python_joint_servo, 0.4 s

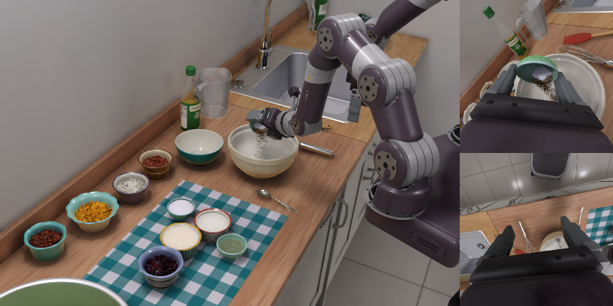R joints -17 5 14 119 0 41 0, 352 -99 247, 0 0 -100, -31 95 0, 94. L joints -15 36 25 110 0 -53 141, 567 55 165, 85 -23 -47, -48 -68 -55, 77. Torso joints 833. Camera -346 1138 981, 58 -60 -55, -70 -71 5
right.servo_j([-0.305, 0.092, 0.251, 2.083, -0.007, 0.718, -0.006])
right.gripper.move(0.094)
left.servo_j([-0.259, 0.626, 0.437, 1.920, 0.000, -0.924, 2.466])
left.gripper.move(0.077)
torso.move(0.833)

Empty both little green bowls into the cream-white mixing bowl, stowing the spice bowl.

left.servo_j([-0.261, 0.748, 0.556, 1.839, 0.002, -1.365, 2.551])
left.gripper.move(0.070)
